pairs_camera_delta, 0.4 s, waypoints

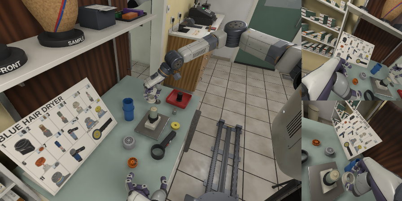R 4 -16 826, -3 76 65, -97 13 -20, 17, tips 15 25 124, 16 69 125, 6 45 63, -10 42 56, -22 41 51. L -11 221 446, 8 -17 98, 99 9 -6, 52, tips 15 -1 124, 15 -92 125, 6 -43 75, -10 -40 66, -22 -39 59. Base. Camera 688, 3 -77 -64

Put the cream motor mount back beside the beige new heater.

R: position x=+15 y=+30 z=-30 rotation rx=-0.3 ry=+0.1 rz=-0.2 grip=-16 thumb thumb_x=+1 thumb_y=+15 thumb_z=-4 index index_x=+2 index_y=-16 index_z=-4 middle middle_x=+0 middle_y=+0 middle_z=+0 ring ring_x=+0 ring_y=+0 ring_z=+1 little little_x=+0 little_y=+0 little_z=+0 | L: position x=+0 y=+0 z=+0 grip=+1 thumb thumb_x=+0 thumb_y=+0 thumb_z=+0 middle middle_x=-1 middle_y=+0 middle_z=-1 ring ring_x=+0 ring_y=-1 ring_z=-1 little little_x=+0 little_y=+0 little_z=+0 | base forward=+0 left=+0 turn_left=+0.0
